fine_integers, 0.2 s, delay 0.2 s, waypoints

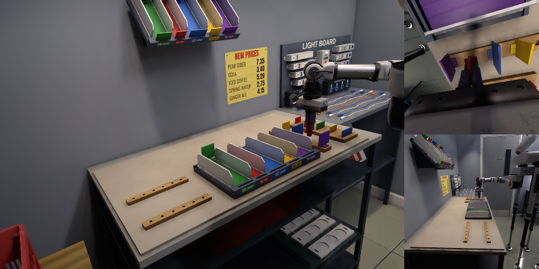R 632 -140 93, 0 0 -100, 100 0 0, 4. Base. Camera -8 740 484, 81 -47 -36, -53 -84 -9
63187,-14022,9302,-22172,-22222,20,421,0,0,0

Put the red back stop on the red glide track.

66538,-3124,14302,-22015,-22228,34,20,-25,-60,0
